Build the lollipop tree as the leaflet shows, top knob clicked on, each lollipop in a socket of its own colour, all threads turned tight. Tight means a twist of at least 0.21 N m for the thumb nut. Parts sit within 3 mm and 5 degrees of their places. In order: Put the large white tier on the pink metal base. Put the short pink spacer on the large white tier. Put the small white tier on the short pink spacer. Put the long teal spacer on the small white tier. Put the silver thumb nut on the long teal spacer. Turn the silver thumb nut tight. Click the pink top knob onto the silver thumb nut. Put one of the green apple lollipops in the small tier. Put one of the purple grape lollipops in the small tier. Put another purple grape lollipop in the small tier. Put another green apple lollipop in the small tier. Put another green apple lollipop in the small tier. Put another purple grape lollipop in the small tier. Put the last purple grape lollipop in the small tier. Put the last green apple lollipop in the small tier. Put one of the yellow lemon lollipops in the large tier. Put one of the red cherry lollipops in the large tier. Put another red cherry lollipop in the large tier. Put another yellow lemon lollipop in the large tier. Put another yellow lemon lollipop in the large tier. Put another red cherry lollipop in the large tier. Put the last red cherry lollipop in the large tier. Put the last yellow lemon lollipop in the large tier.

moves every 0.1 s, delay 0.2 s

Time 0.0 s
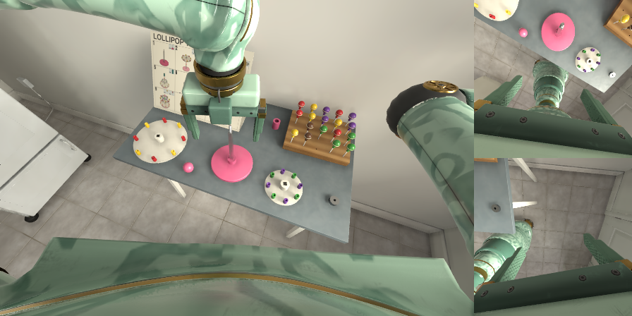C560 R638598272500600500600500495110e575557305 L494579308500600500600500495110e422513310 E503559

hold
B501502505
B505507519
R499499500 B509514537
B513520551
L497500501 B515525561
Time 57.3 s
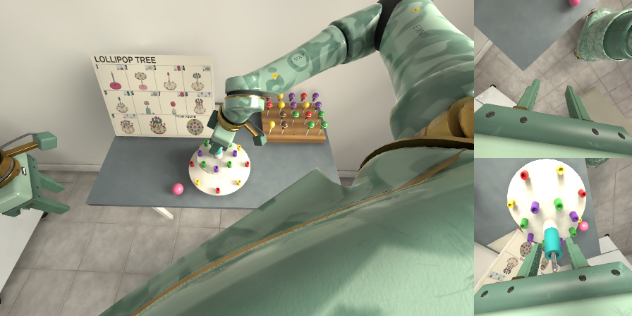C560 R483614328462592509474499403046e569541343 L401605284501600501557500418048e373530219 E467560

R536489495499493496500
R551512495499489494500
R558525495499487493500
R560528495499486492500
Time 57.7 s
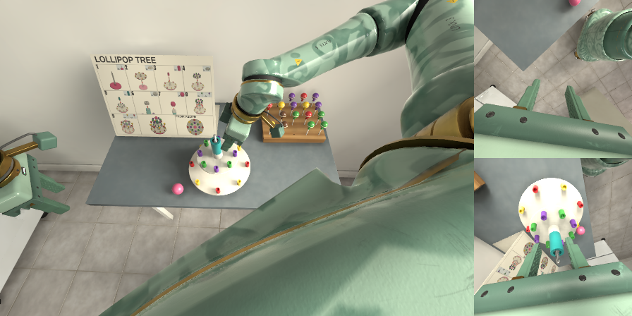C560 R497610326465594506483500401046e583538338 L401605284501600501557500418048e373530219 E467560

R559528495499485492500
R558528495499486492500
R558528495500486492500
R558527495500486493500
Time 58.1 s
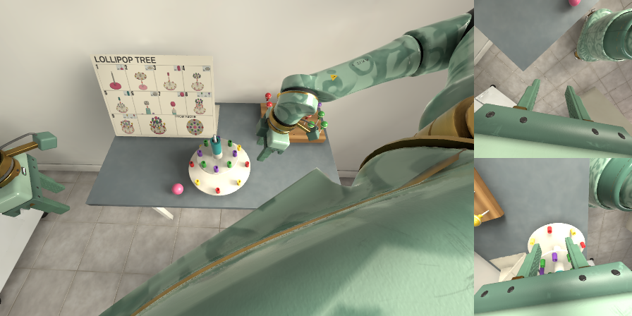C560 R521622325474597500504501400046e601540326 L401605284501600501557500418048e373530219 E467560

R559527495500486493500
R558527496501486492500
R559527497502486492500e518496476
R558526497502486493500e515494479
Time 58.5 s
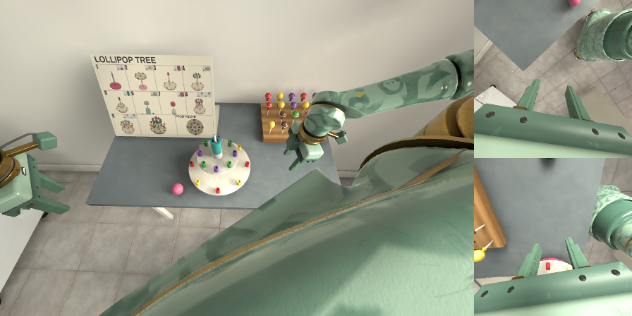C560 R545634324485599497524501403046e613541313 L401605284501600501557500418048e373530219 E467560

R558526497503486493500e512493483
R555525497503486494500e508493489
R543519498502489495500e504494494
R529512499502493497500e501497497
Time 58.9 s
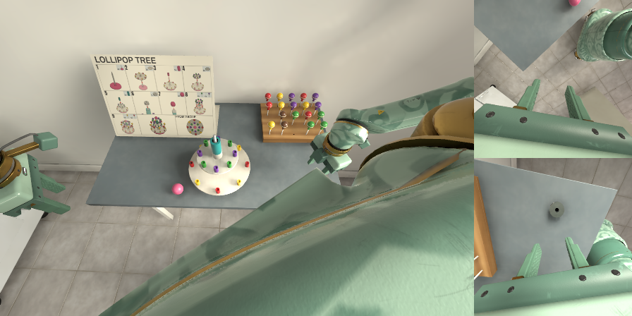C560 R569646323494600500544502410046e618538305 L401605284501600501557500418048e373530219 E467560

R515506500501496498500
hold
hold
hold
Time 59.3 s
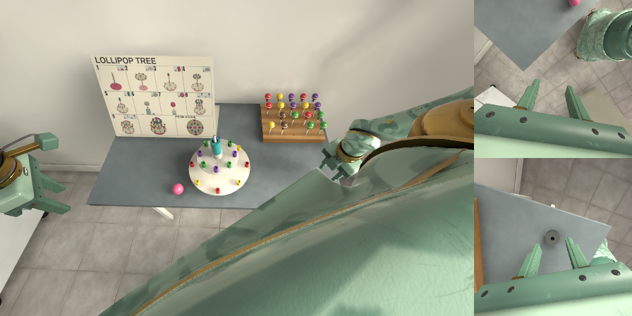C560 R577650323497600501550502413046e619538304 L401606284501600501557500418048e373530220 E467560

hold
R500504499500501500510
R500509500
R500516500500500500500
